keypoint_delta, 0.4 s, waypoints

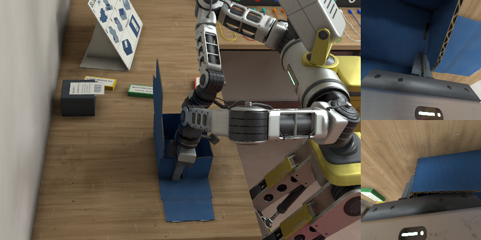R 74 1069 1506, -33 94 10, 13 15 -98, 28. L 47 1076 1283, -18 98 -2, 10 0 -99, 2. Base. Camera 1093, 3 57 82, 100 -5 0

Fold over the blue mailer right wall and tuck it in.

R481497497499501496498500505 L499510498500500504501500495 B500500500
